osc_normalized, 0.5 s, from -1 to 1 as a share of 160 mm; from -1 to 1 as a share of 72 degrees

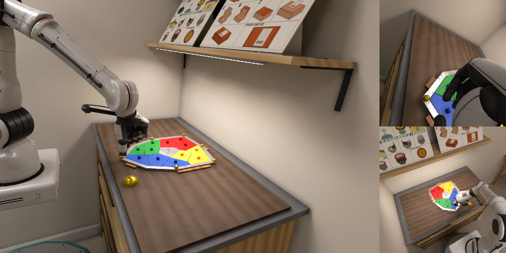R 430 -76 78, 2 4 -100, 43 90 4, 16, tips 24 40 155, 25 94 156, 8 62 106, -14 57 94, -30 55 85. Base. Camera 254 -886 482, 46 83 -33, 89 -45 9

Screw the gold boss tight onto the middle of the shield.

[0.000, 0.000, 0.000, 0.000, 0.000, 0.000, -0.87, -0.010, -0.331, 0.132, 0.049, 0.340, 0.135, 0.003, 0.481, 0.460, 0.000, 0.000, 0.000, 0.000, 0.000, 0.000, 0.000, 0.000, 0.000]
